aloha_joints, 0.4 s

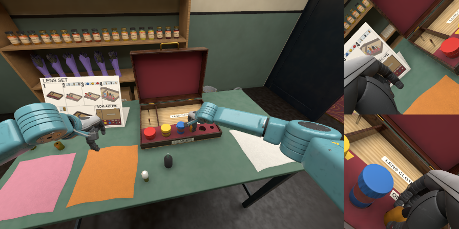R joints 70 29 -85 77 -141 54 -122, 606 -157 63, 1 0 -100, 100 6 1, 23, tips 15 26 124, 21 65 125, 4 65 125. L joints 57 57 -55 130 43 -87 62, 450 231 203, 0 0 -100, -100 0 0, 38, tips 15 -10 124, 15 -83 125, 6 -44 74. Torso joints 373. Base. Head -5 42. Camera 129 -7 596, 74 -6 -67, -9 -100 0
[1.002, 0.994, -0.953, 2.266, 0.758, -1.523, 1.077, 0.40, 0.015, -0.010, 0.124, 0.015, -0.083, 0.125, 0.006, -0.044, 0.074, 1.229, 0.514, -1.487, 1.345, -2.462, 0.951, -2.125, 0.24, 0.015, 0.026, 0.124, 0.021, 0.065, 0.125, 0.004, 0.065, 0.125, 0.373, 0.000, 0.000, 0.000, -0.086, 0.734]

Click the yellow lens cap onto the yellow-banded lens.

[1.002, 0.993, -0.953, 2.266, 0.759, -1.523, 1.077, 0.40, 0.015, -0.011, 0.124, 0.015, -0.083, 0.125, 0.006, -0.044, 0.074, 1.232, 0.515, -1.487, 1.346, -2.456, 0.955, -2.128, 0.22, 0.015, 0.027, 0.124, 0.022, 0.065, 0.125, 0.004, 0.066, 0.125, 0.373, 0.000, 0.000, 0.000, -0.084, 0.733]
